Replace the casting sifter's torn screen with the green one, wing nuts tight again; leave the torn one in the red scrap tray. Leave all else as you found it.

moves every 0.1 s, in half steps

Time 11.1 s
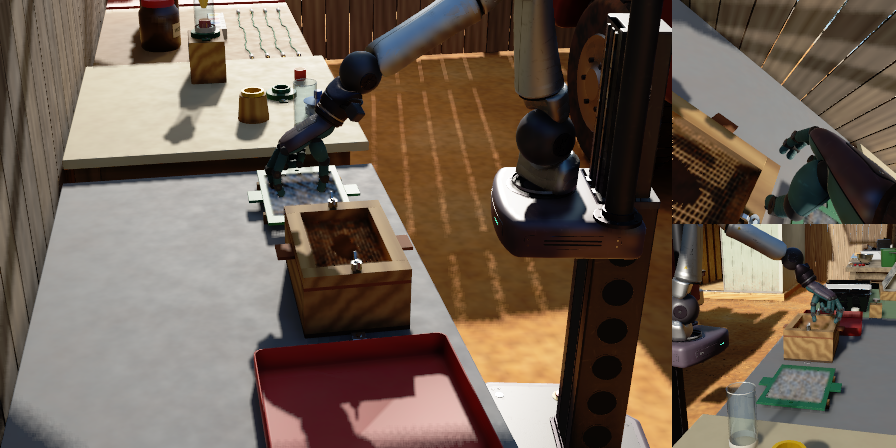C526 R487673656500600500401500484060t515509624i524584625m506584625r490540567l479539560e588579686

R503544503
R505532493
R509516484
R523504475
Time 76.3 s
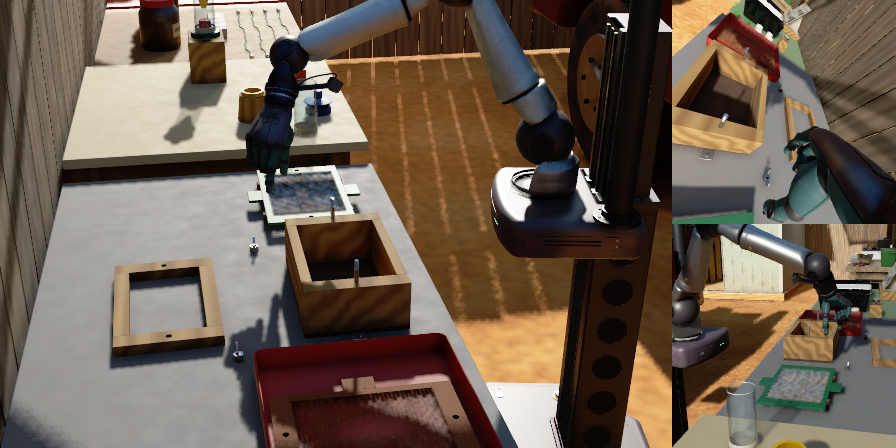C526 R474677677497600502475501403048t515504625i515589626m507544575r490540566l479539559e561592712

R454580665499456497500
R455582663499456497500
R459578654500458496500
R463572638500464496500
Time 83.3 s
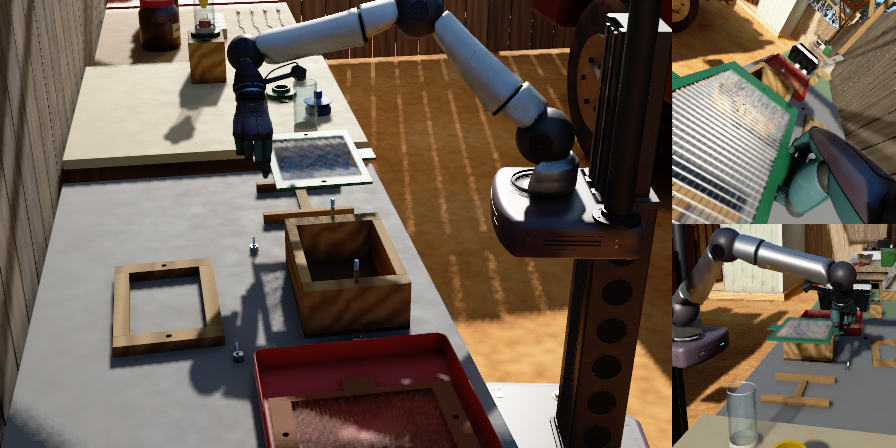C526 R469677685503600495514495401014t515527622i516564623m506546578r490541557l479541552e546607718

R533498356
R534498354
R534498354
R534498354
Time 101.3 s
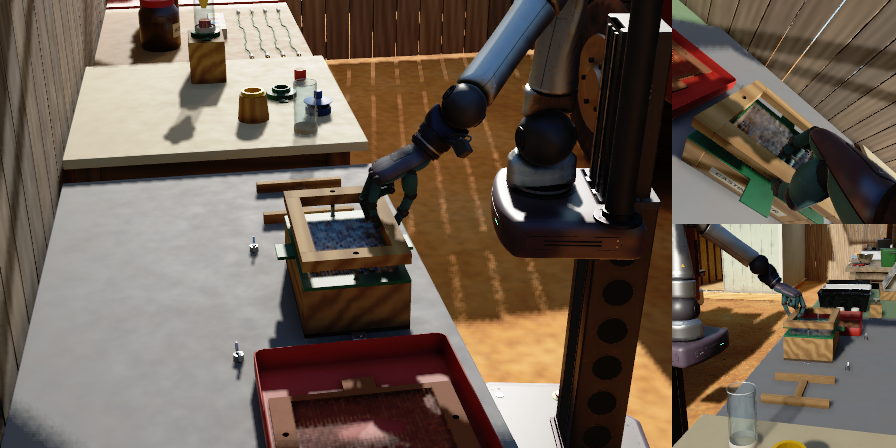C526 R526677631490599499402490483020t516530624i523565626m506565625r490543556l478542551e609577689

hold
hold
hold
R501510503e496500490
R502524501497500501500e494502478
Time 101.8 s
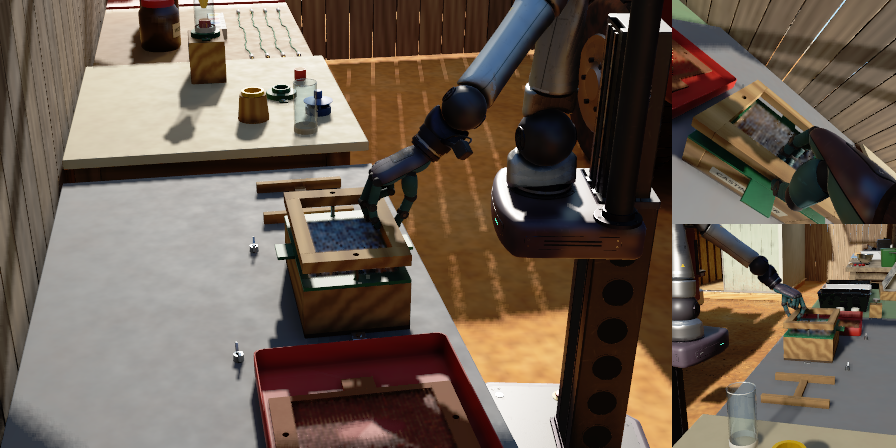C526 R526678631490599499402490483020t516530624i523565626m506565625r490543556l478542551e609577688

R501536503e491504468
R502538501e492506467
R501528503t502526491e493504475
hold
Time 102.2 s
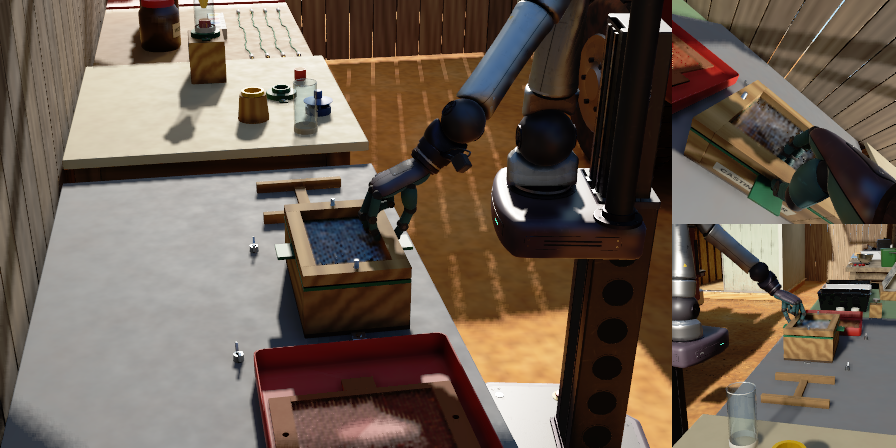C526 R526684631490599498402490483020t516530624i523565626m506565625r490543556l478542551e608577683

hold
R502498501
hold
hold
R502500501t501514496i499491497m500491496
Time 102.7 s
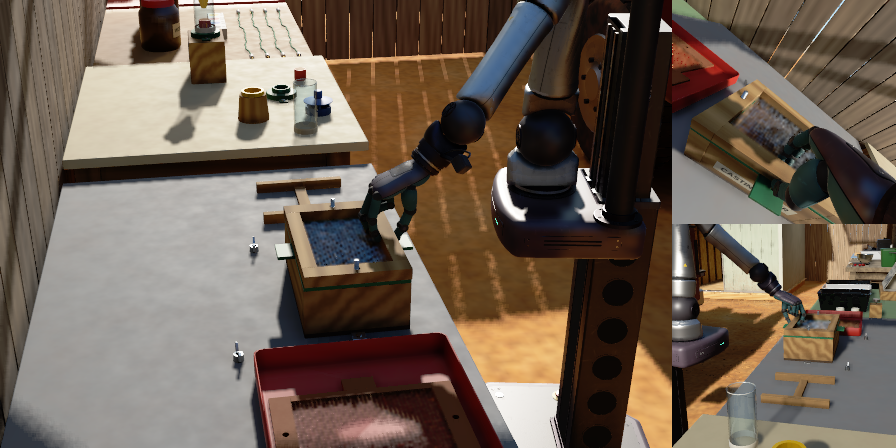C526 R526685631490599498402490483020t515530624i523565625m506565625r490543556l478542551e608577683

R501502503t501500500i500500501m500499500
Rt500498500i500502500m500502500
R499502502500500500500t500496500i500504500m500504500
Rt500489500i500509499m500510499r500499502l500499501
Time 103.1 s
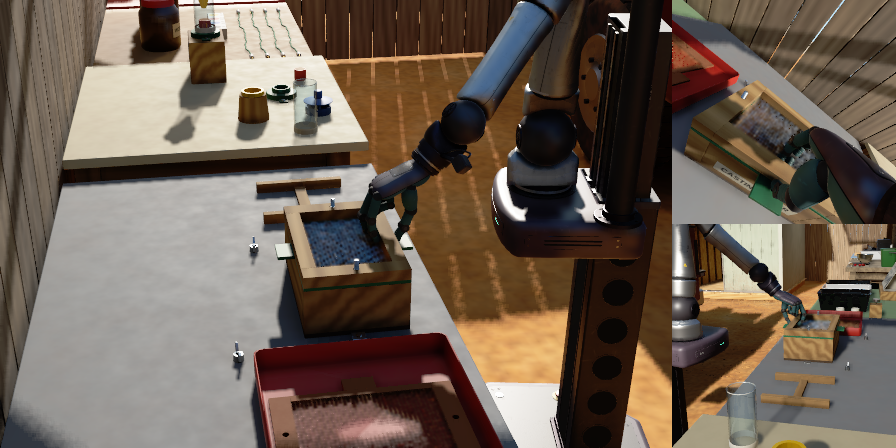C526 R526685631490599498402490483026t515528624i523569626m506569626r490543556l478542551e608577683

R499498502t500485500i500511499m500511499r500497503l501498505
R501484503t500484501i500507500m500507500r500498506l500499503
R501464503t499486501m500502500r500499504l501499505
R500438500t499494500i501500500l501499504
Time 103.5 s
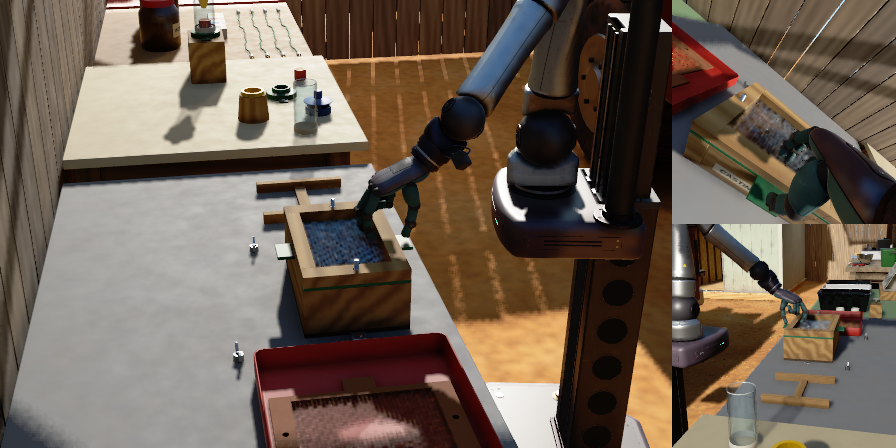C526 R526683631490599498402490483051t515512624i523578626m506578625r490540561l478540555e608577685

R495424496t500502500r500500502
R481432483t500505500r500500502l500499502
R464450466t500505500r500500502
R438472445501498498500r500500502l500500501
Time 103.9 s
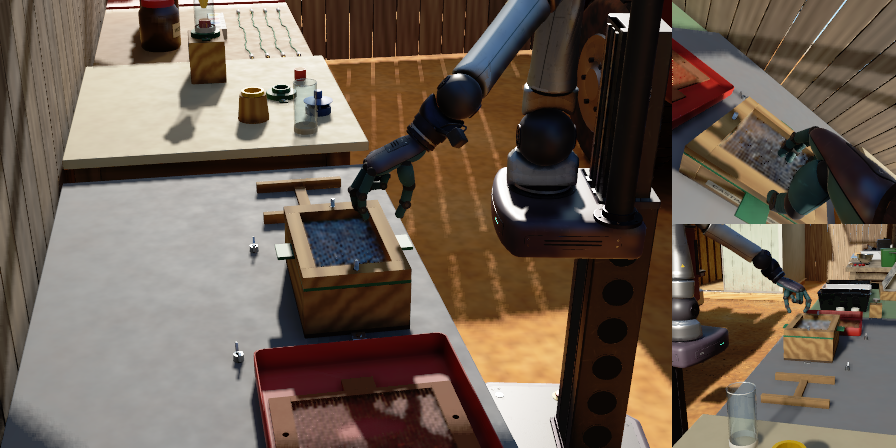C526 R522672627490599498402490483048t515515624i524578625m506578625r490540564l478539559e608577690

R418486425r500500502
R402496412501496498500
R394500405
R391500403499496497500
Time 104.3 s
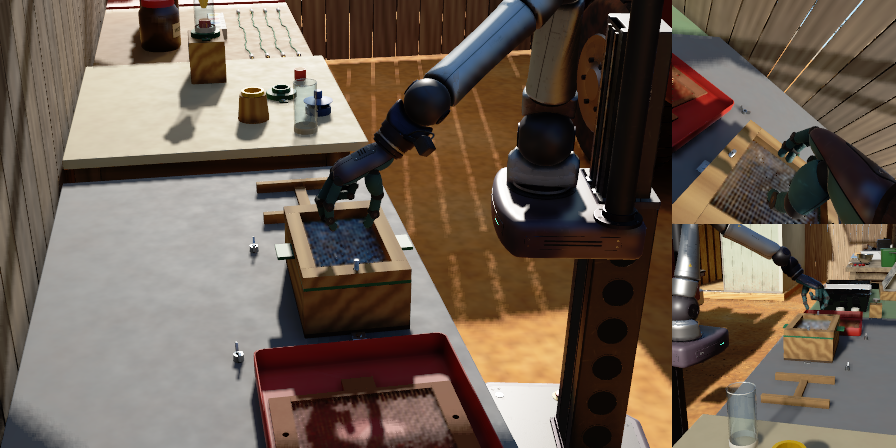C526 R507671613491600499402491481047t515516624i524578625m506578625r490540566l478539559e603580672

R391500403499496497500
R391500403499496497500
R391500401499496497500
R393502402498496499500
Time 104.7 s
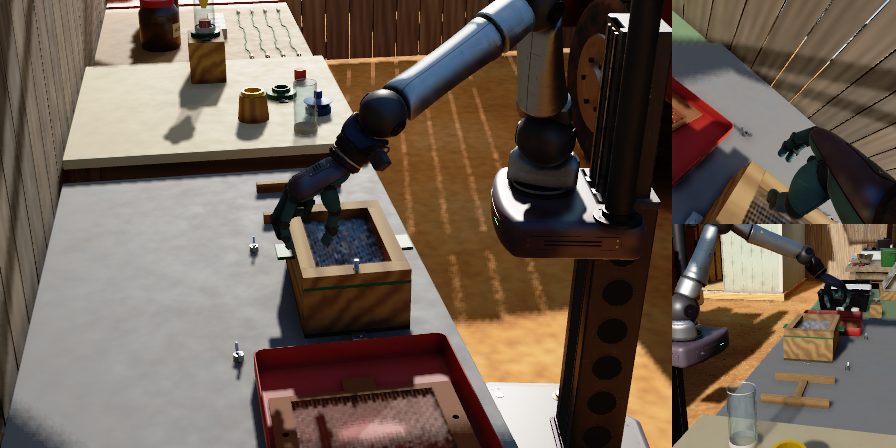C526 R490671597493600499402493479047t515516624i524578625m506578625r490540566l478539559e589588657

R396508406498496499500
R403524415500496500500
R414546424
R429574436500498500500
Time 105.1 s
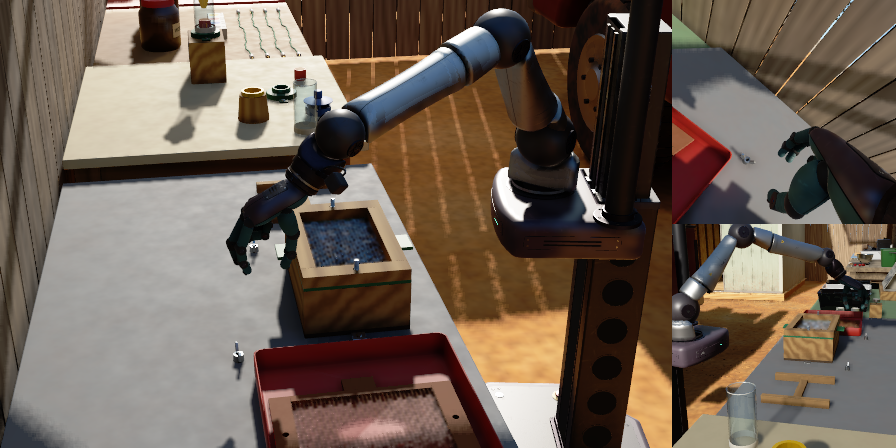C526 R475674585494600499403494477047t515516624i524578625m506578625r490540566l478539559e573601646

R441598448498498499500
R453610457
R461610464
R472594473
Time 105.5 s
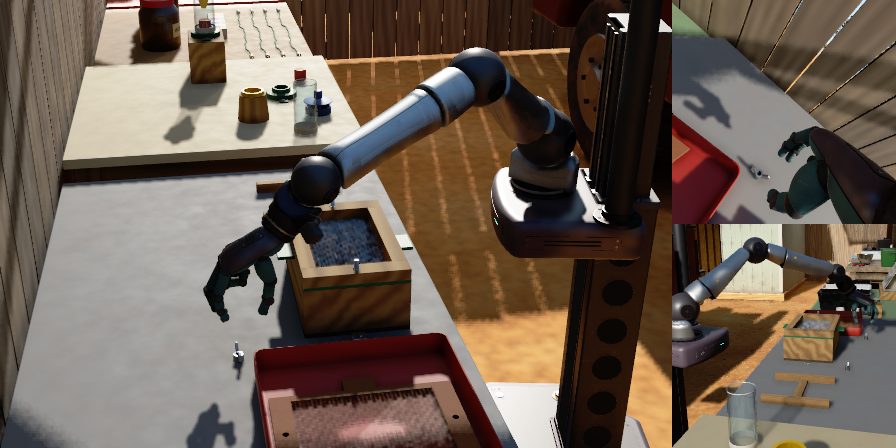C526 R467690577495600499403495476047t515516624i524578625m506578625r490540566l478539559e563615639

R479570483
R489540491
R495518496
R500504500500498500500
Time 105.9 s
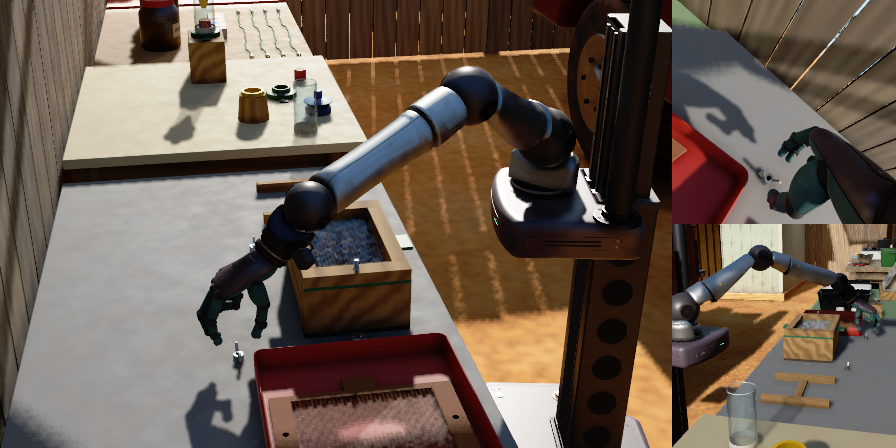C526 R464700574495600499403495476047t515516624i524578625m506578625r490540566l478539559e560622636

hold
hold
R502498501500500500500
hold
hold
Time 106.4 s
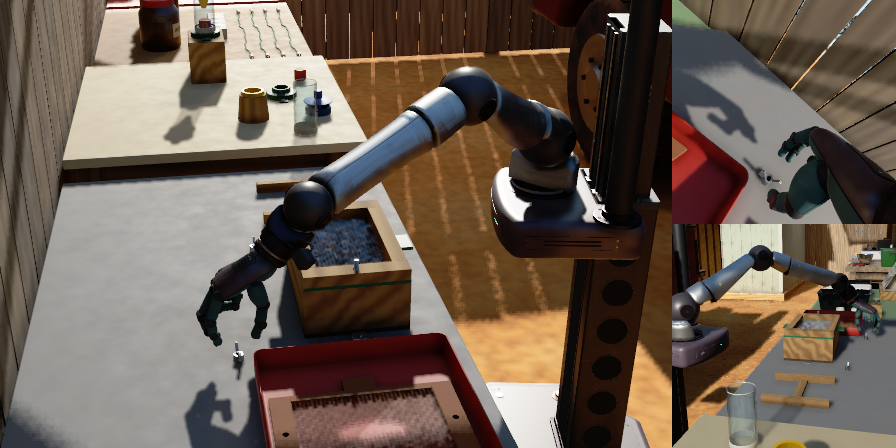C526 R464700574495600499403495476047t515516624i524578625m506578625r490540566l478539559e559623636

hold
hold
hold
R503496503
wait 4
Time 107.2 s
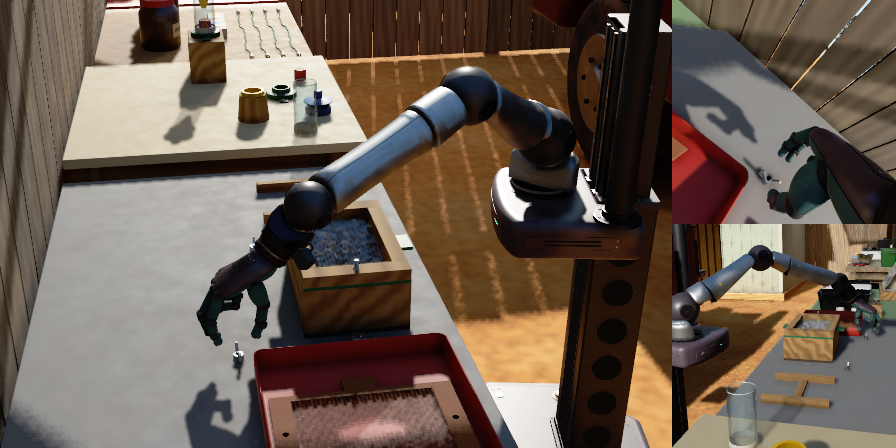C526 R464700574495600499403495476047t515516624i524578625m506578625r490540566l478539559e560623636

R504514502t500504500i500495500m500495500
R504530502
R504544502t500504500i500495500m500495500
R502544501t500504500i500495500m500495500
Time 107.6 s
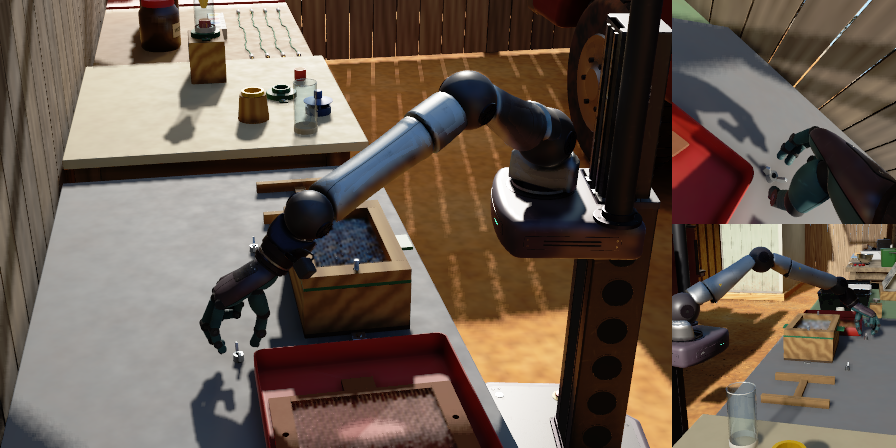C526 R464705574495600499403495476037t515520624i524572625m506572625r490540566l478539559e559624635

R503530503i500495500m500495500
R503518503t500503500i500495500m500495500
Rt500504500i500495500m500495500
Rt500504500i500495500m500495500
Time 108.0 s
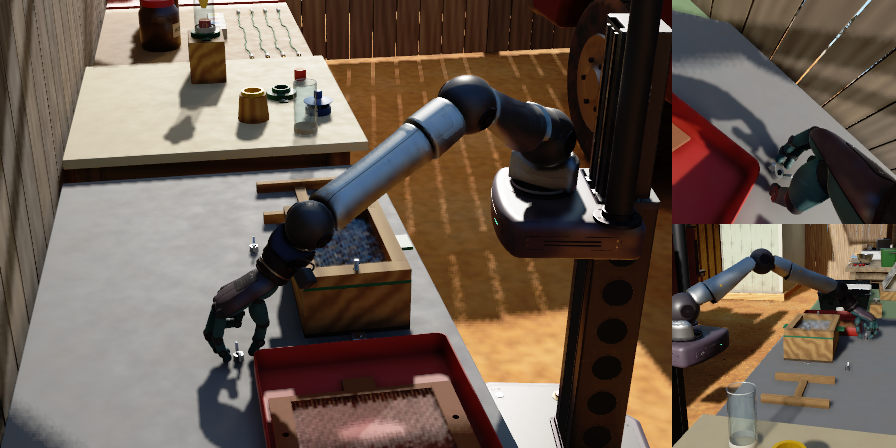C526 R464708574495600499403495476026t515525624i524565625m506565625r490540566l478539559e559626634

R501500503t500504500i500495500m500495500
Rt500504500i500495500m500495500
Rt500504500i500495500m500495500
R502498501t500504500i500495500m500495500
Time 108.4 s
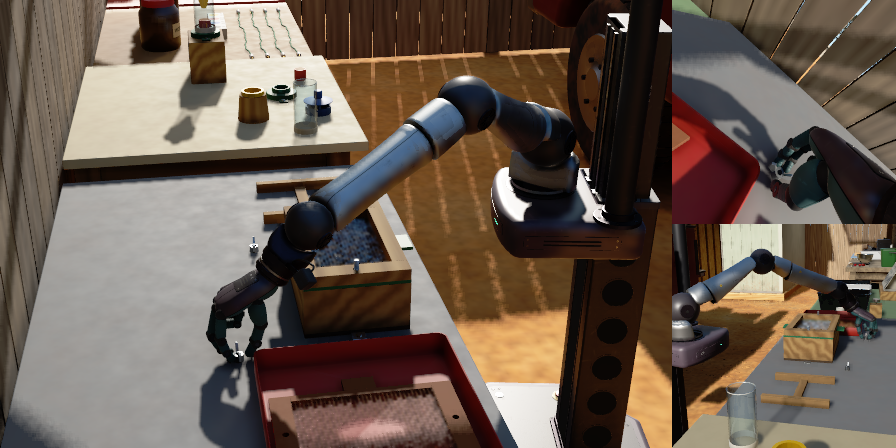C526 R464708574495600499403495476015t515529624i524559626m506559625r490540566l478539559e559626634

Rt500504500i500495500m500495500
Rt500504500i500494500m500495500
Rt499500500i499499500m500494500
Rt500504499i499497499m500498499
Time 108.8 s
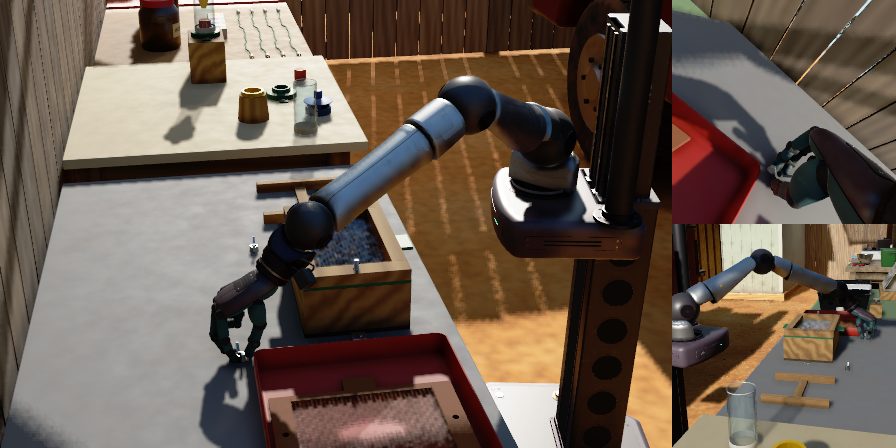C526 R464708574495600499403495476010t515530625i524556626m507555626r490540566l478539559e559626634

Rt501512497i498495498m499497498r500500499l501500499
Rt502515496i499494498m499496497r500500497l501500497
hold
Ri499492497m500494497r500500497l501500497
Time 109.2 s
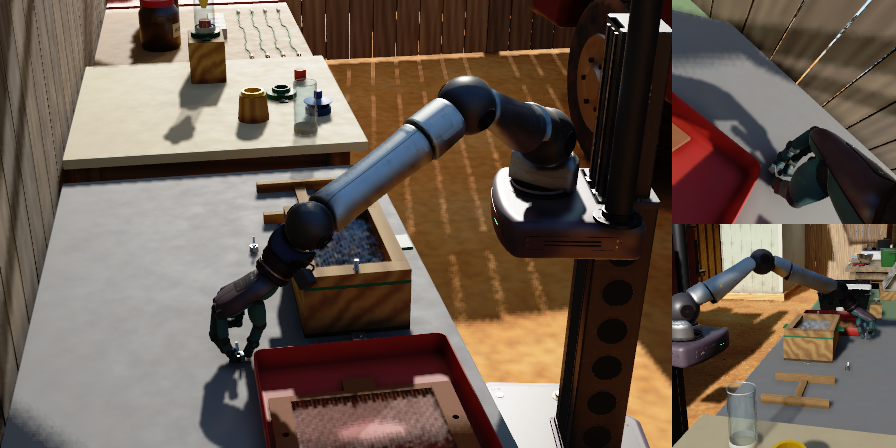C526 R464708574495600499403495476008t515532624i524556626m506554625r490540563l479539557e559626634

Rt502513496r500500497
Rt502514496i498492497l500500498
R501488503r500500497l500500498
R503472503t502515496i497492497l500501498
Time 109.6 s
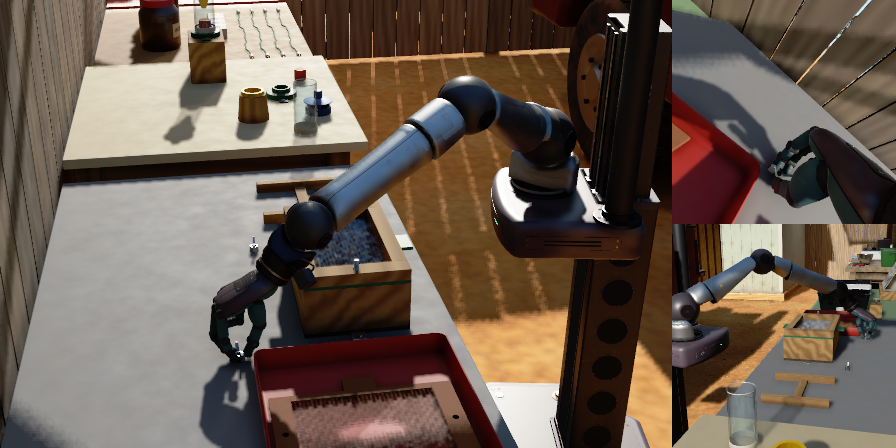C526 R464708574495600499403495476008t515532624i524555626m506554625r490540559l479539554e559626634

R507446505r500501497l500501498
R514420508t502515495i498491497l500501498
R524398510
R534378516t502513496i498491497r500501499l500501499
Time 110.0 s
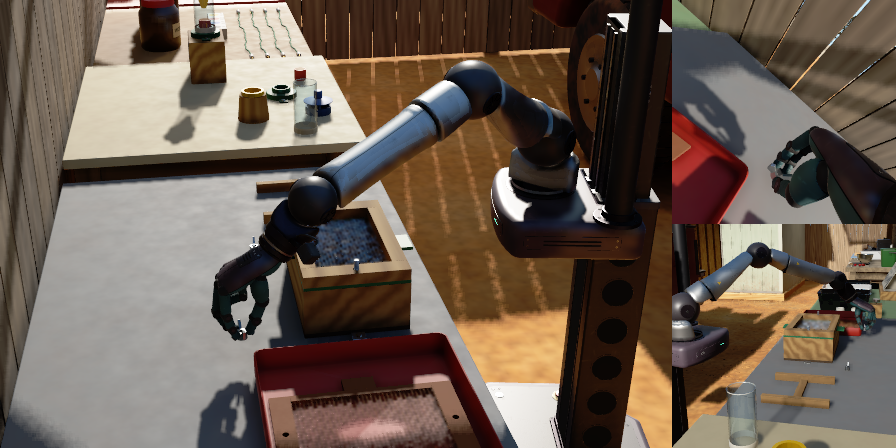C526 R466696575495600499403495476007t515533624i524556626m506554625r490541557l478541552e561620637

R542370519
R548370524
R561386529500502500500m500495498r499501499
R578410536500504500500
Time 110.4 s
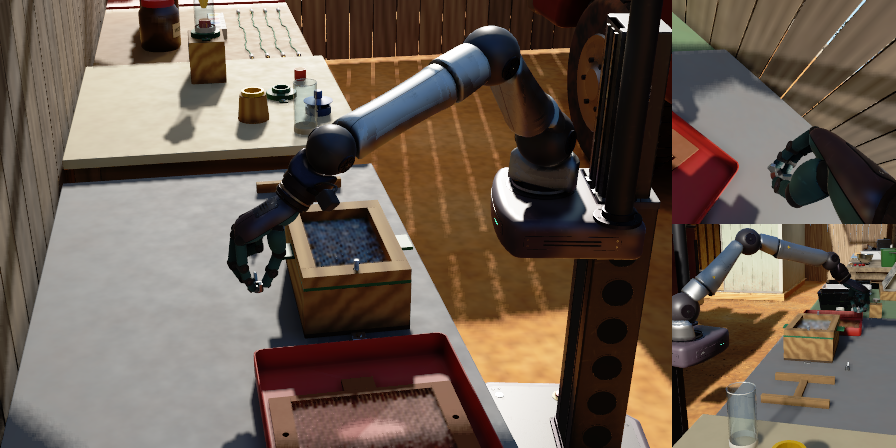C526 R474676579495600499403494476008t515533624i524556626m506554625r490542556l478541551e569607642

R598440547500506500500
R614466553500508500500m499494497r500501500
R624484562500510500500t502515495i498490496
R628494563501510498500t502517495i498489496m499493497
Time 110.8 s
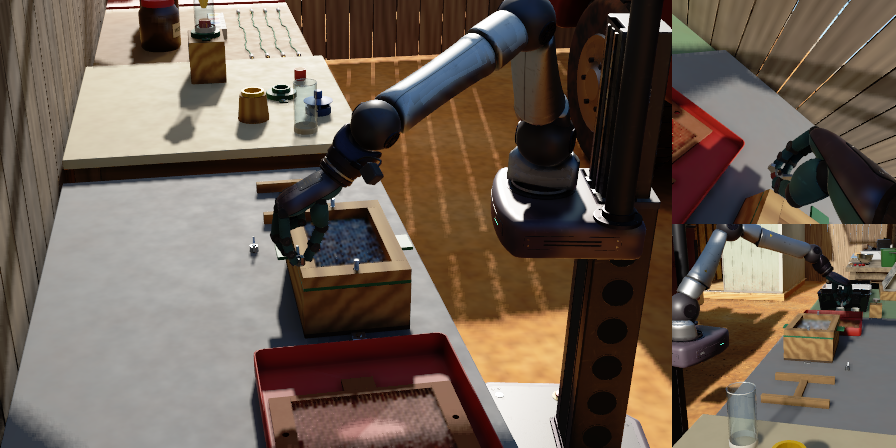C526 R491671587494600498402494481007t515533624i524556626m506554625r490543556l478541551e584594649

R620500560503510499500t502517494m500493496
R606506552
R585512541
R567518532500502500500
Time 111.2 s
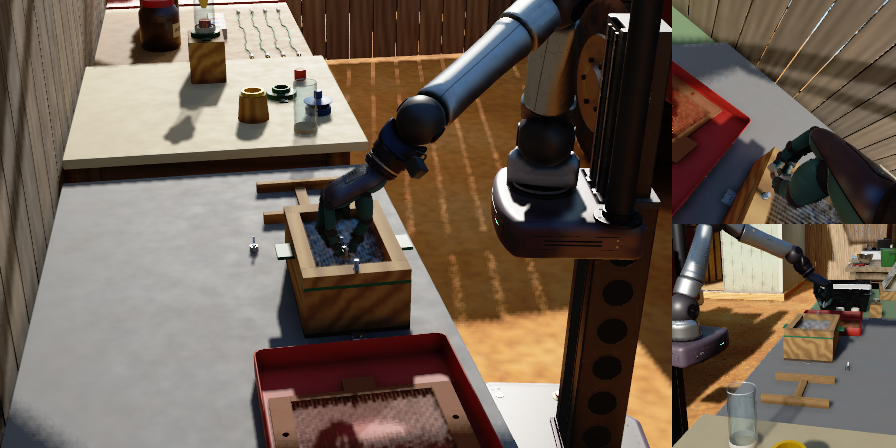C526 R508672595494600499401494484007t515533624i525556626m506554625r490543556l478541551e597587656

R546516521t502514496m499494498
R527510513t502512497i497491497m499495498r500501499
hold
Rt502513496m500496498
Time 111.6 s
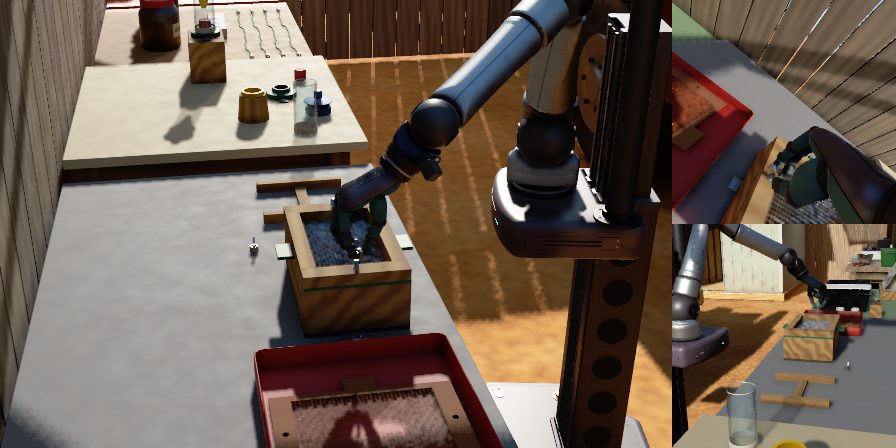C526 R512674597494600499401494485008t515532625i524556626m506553625r490543556l478541551e601585659

hold
hold
R498508504
R496518505
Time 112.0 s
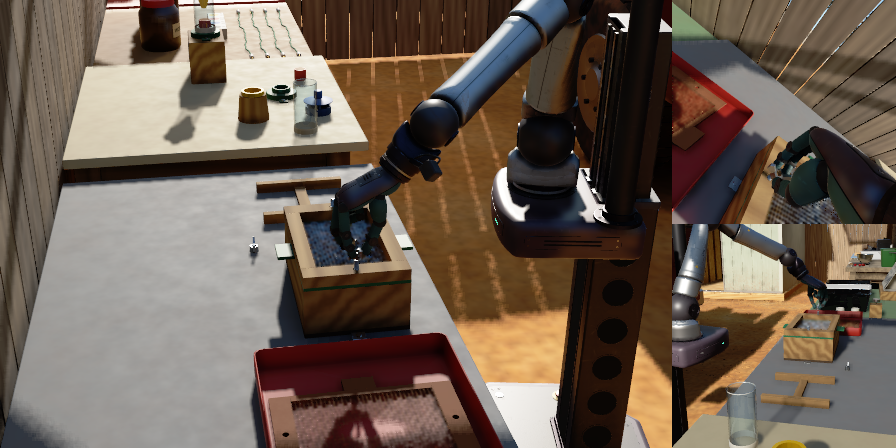C526 R512674597494600499401494485007t515532624i524556626m506554625r490543556l478541551e601585658

R496526505
R498524504e502510479
R501516503e502508484
R501508503
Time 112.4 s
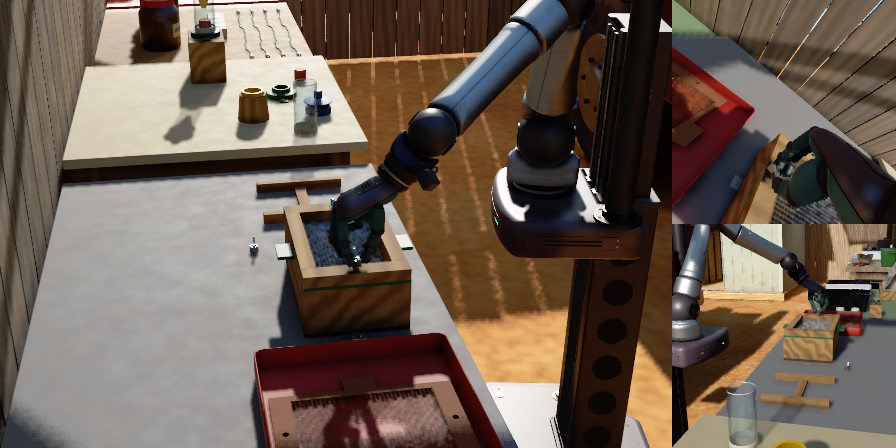C526 R511678597495600499401495485007t515532624i524556626m506554625r490543556l478541551e600586656

hold
hold
R499500502t501510497i498493497m500497498
R497500501501500498500t500503499i499498499m500499499
Rt500499500i500501500m500501500
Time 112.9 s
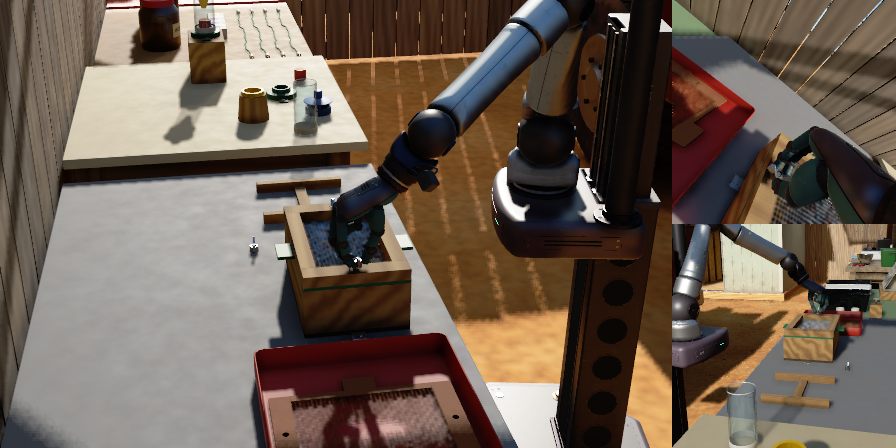C526 R511678597495600499401495485009t515531625i524556626m506553625r490543556l478541551e600587656

Rt500497500i500504500m500504500
R497500501t500496500i500505500m500506501
Rt500485499i499517499m500520500r500498504l500499502
R496498500501500498500t501475499i500523499m500522500r500499503l501498505
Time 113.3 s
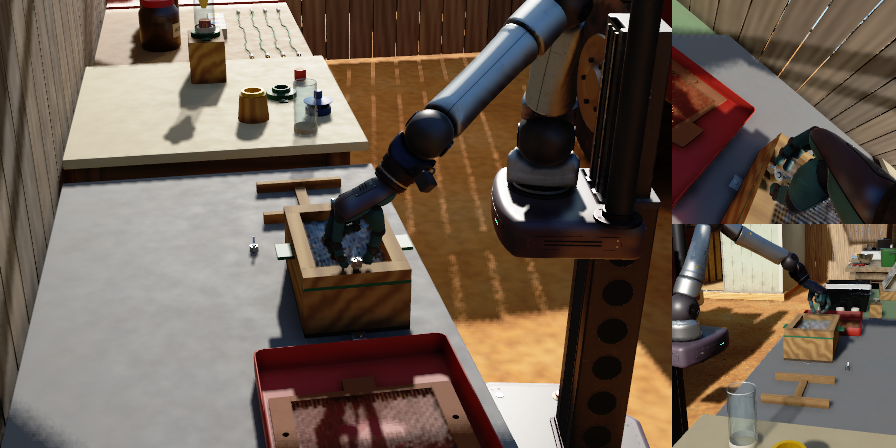C526 R511678597495600500401495485033t515520624i523568626m506568625r490542558l478541553e600587655

R496498500t500483500i500521500m500522500r500498507l500499504
R494498500t500494500r500499504
R496498500499500497500r500500503l500500502
R493498501r500500502
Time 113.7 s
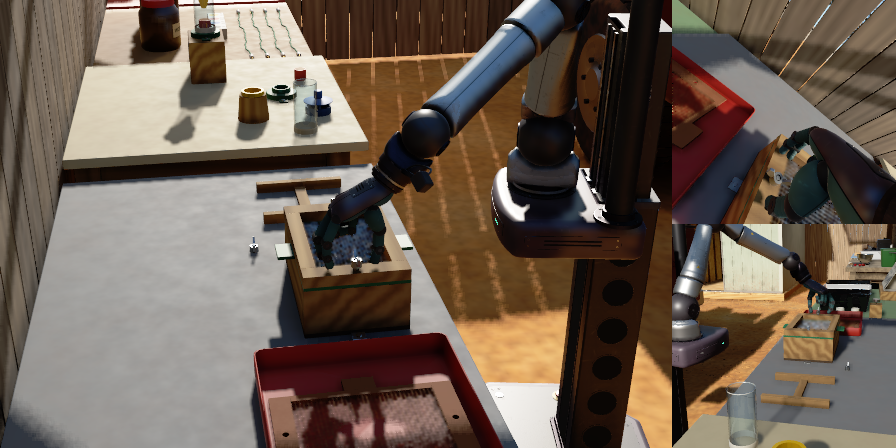C526 R509678597497600500401497485060t515509624i524584626m506584625r490541563l478540557e599587655

R493498501500500496500r500500502
R494498500r500500502l501500502
R494498500502500496500r500500502
R493498501
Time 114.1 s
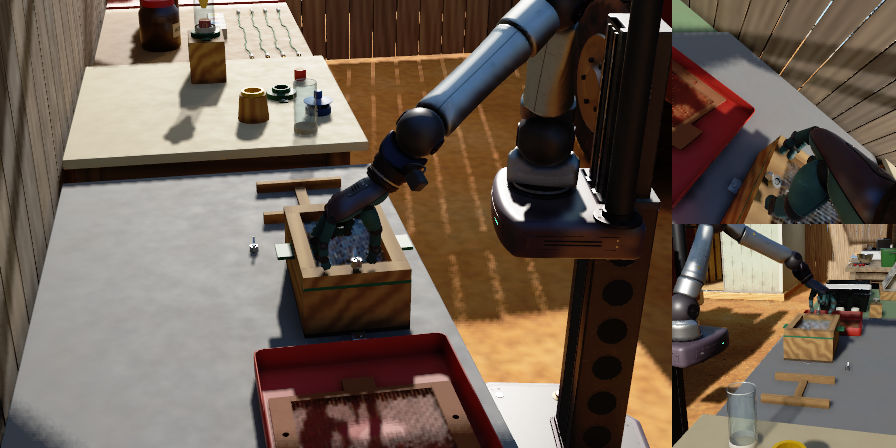C526 R508678596499600500401499485060t515509624i524584626m506584625r490541565l479540558e597587655

R494498500r500499501l500499501
R497498492499500497500
R499498482
R492498471
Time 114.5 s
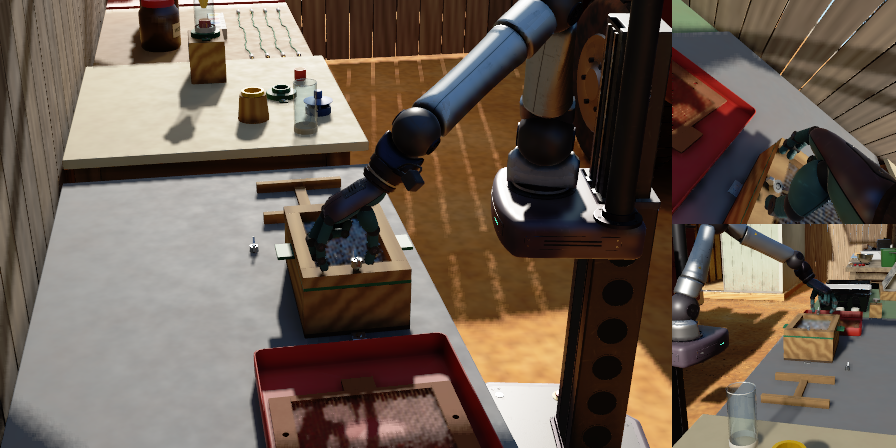C526 R507678595500600500401500485060t515509624i524584626m506584625r490540566l478539559e595588654

R482500465
R467498469
R455500484
R449498507
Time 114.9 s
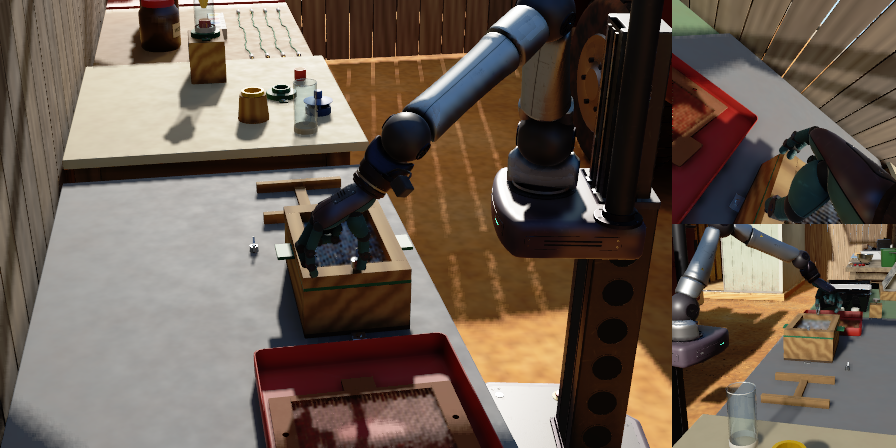C526 R502678590500600500401500485064t514506624i524584626m506584625r490540566l478539559e592591650

R452500528t501503500
R468498547t501505501
R489498558t500506500
R515498558t498506500
